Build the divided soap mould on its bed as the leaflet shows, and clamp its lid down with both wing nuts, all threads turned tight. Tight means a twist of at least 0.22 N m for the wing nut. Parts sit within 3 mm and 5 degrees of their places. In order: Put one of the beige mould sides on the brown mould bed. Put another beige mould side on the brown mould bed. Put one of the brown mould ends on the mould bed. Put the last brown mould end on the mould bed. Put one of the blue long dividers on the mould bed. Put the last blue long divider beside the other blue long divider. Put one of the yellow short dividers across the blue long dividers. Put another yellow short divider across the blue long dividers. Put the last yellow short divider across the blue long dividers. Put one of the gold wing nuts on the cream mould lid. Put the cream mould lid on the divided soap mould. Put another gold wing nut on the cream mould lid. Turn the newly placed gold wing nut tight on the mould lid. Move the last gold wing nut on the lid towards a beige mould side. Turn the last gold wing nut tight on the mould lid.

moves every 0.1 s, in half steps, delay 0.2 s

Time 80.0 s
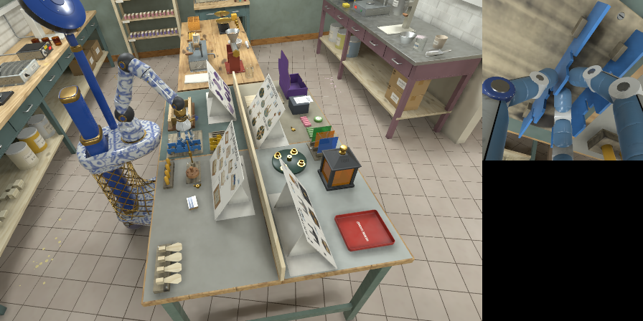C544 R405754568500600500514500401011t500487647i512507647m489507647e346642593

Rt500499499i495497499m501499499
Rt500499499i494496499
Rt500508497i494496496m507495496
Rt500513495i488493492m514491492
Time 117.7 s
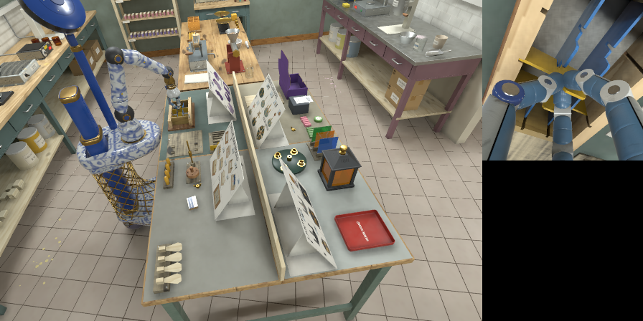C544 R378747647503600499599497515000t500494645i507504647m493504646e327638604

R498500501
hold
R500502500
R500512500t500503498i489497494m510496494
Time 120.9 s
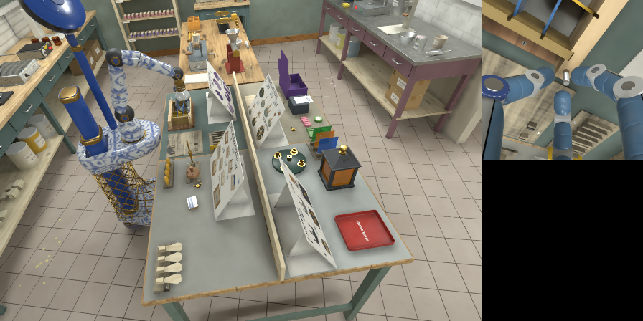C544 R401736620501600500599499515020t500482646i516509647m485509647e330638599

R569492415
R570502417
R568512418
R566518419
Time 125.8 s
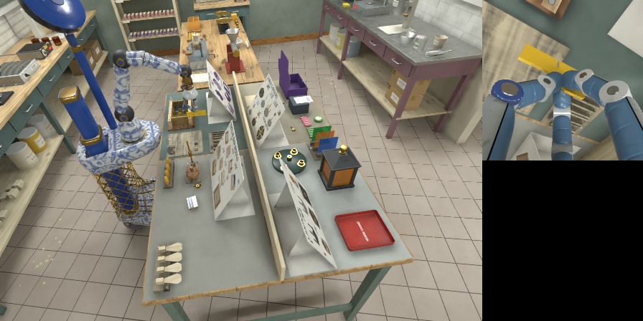C544 R413727611501600501599499513000t500493646i507504647m493503647e337639598

R437510587
R438510586
R437512587
R438512584i487496493m513495493
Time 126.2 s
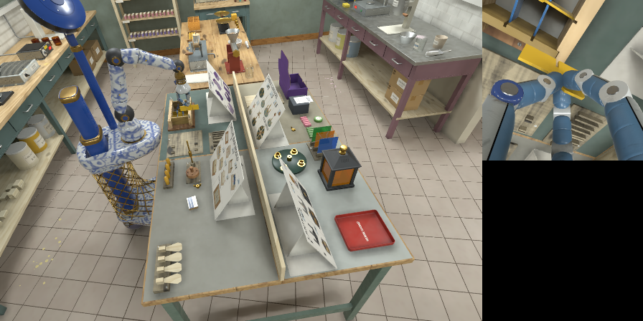C544 R399729630501600500599499513000t500493646i507504647m493503647e329638600

R438512584
R439514583
R452520567
R466522545
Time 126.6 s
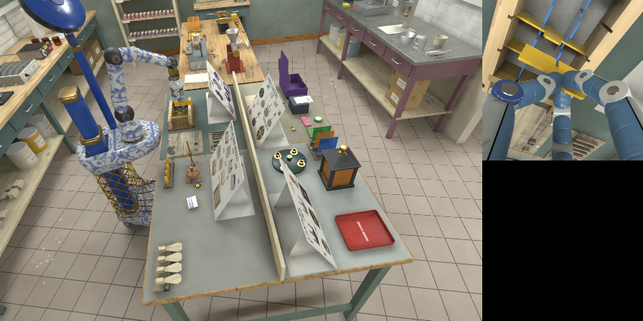C544 R385732648500600500599500513000t500493646i507504647m493503647e326637602

R481514522
hold
hold
hold
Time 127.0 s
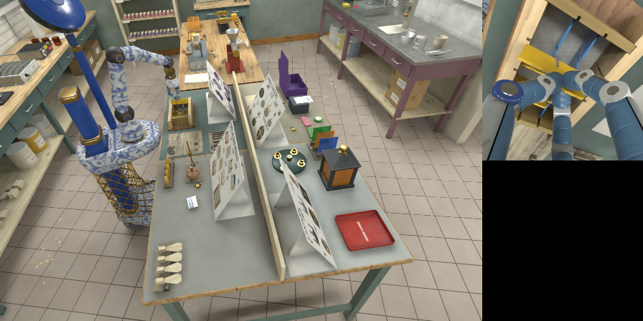C544 R377736659500600500599500513000t500493646i507504647m493503647e327638605

hold
R496502502500498491500
R492506506499496483500
R492506506499496487500
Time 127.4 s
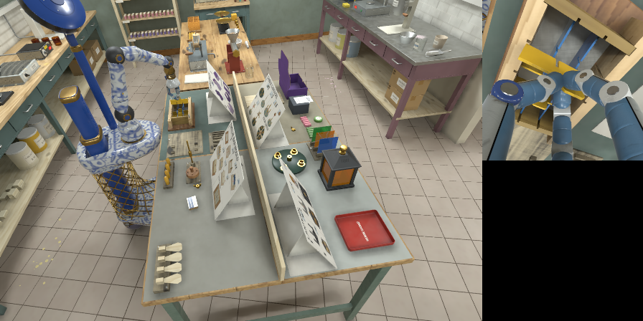C544 R377736659500600501599500513000t500493646i507504647m493503647e327638605

R498506501
R499506498
R496506500
R498504501499500503500
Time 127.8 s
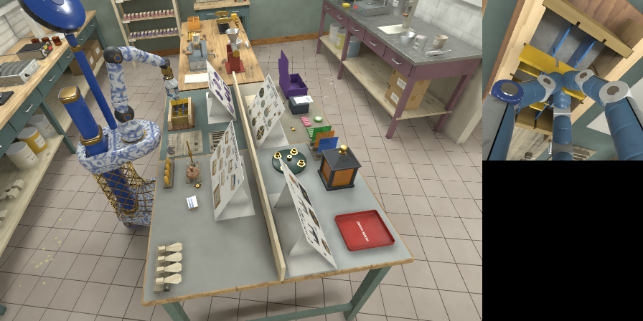C544 R376737659508600500598492516000t500493646i507504647m493503647e325637605

R502504499500500504500t500505497i486496492m514495492
R504504500500500504500
R504504500498500505500
hold
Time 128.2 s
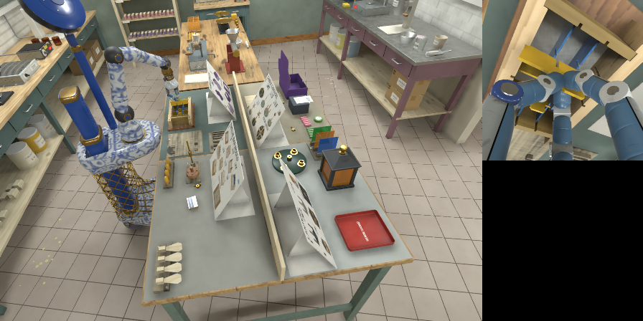C544 R376738659506600500599494516000t500493646i507504647m493504647e326638605

R502500499501500502500
hold
hold
R500514500
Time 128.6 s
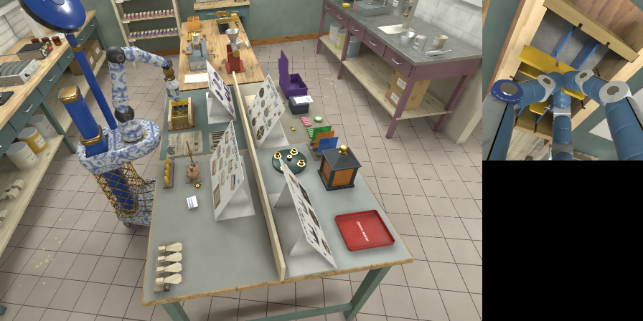C544 R377739659504600499599497516000t500493645i506504647m493504647e327638606

R500528500
R500534500
R498532501
R498522501
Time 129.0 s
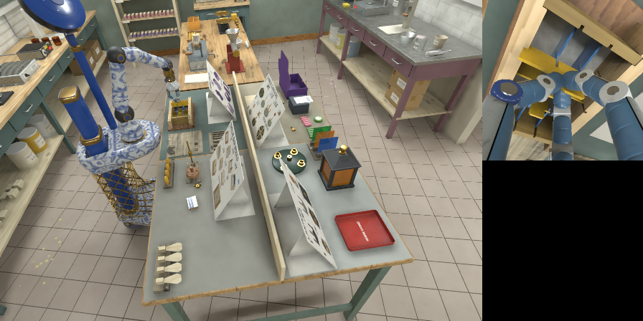C544 R377742659503600499599497516000t500493645i506504647m493503647e329638607

R500510500
R500506500
R500506500
hold
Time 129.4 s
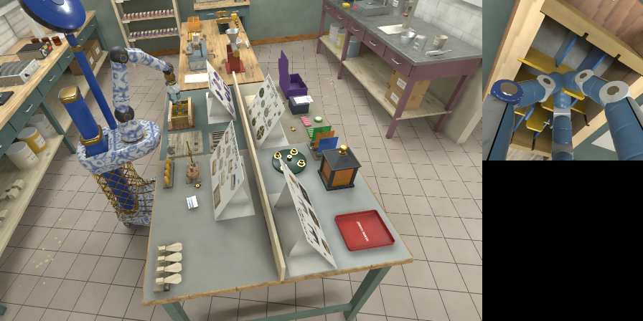C544 R377747659504600499599497516000t500493645i506504647m493503647e331639609

hold
hold
R500512500
R500522500t500504498m514496492
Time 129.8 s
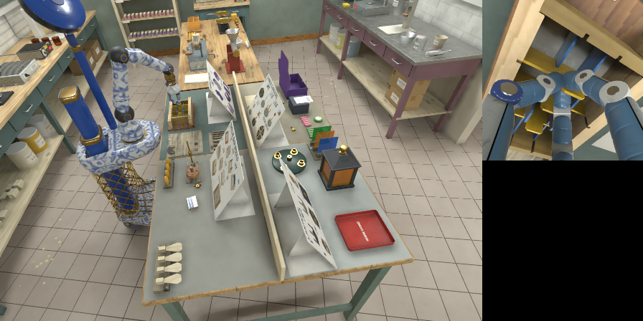C544 R377747659504600499599497516000t500493645i506504647m493503647e331639609

R500520500
R498512501
R500506500
R500502500
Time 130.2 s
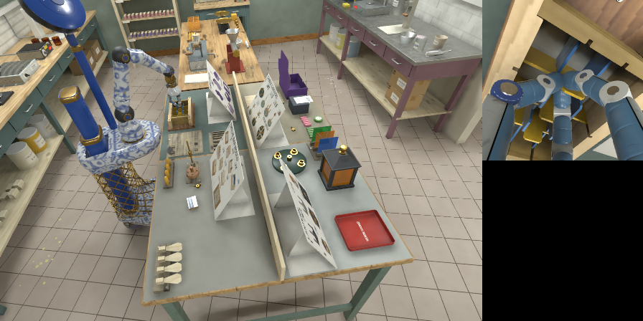C544 R377751659503600499599497516000t500493645i506504647m493504647e332640610

hold
hold
R500502500t500503499i489497495m511497495
Rt500501499i496499498m504499498
Rt500499500i501500500m499500500
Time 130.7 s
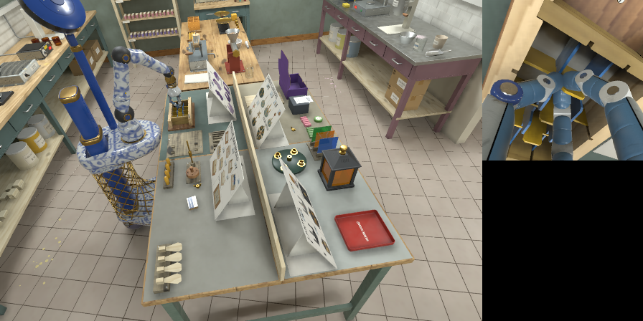C544 R377752659504600499599497516000t500493645i506504647m493504647e333640610

Rt500498500i501501500m499501500
Rt500498500i502501500m499501500
R500502500t500497500m498502499
Rt500494501i505503500m496503500
